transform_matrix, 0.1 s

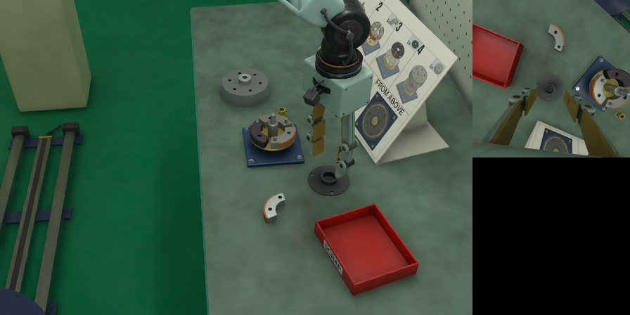R 991 43 72, 1 0 -100, -49 87 0, 73. Camera 725 -929 999, 4 73 -68, 100 -9 -3
matrix: -0.871 -0.491 0.009 0.991 -0.491 0.871 0.003 0.043 -0.009 -0.001 -1.000 0.072; gripper: 0.073

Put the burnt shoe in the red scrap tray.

matrix: -0.900 -0.437 0.001 0.965 -0.437 0.900 -0.001 0.063 0.000 -0.001 -1.000 0.116; gripper: 0.097
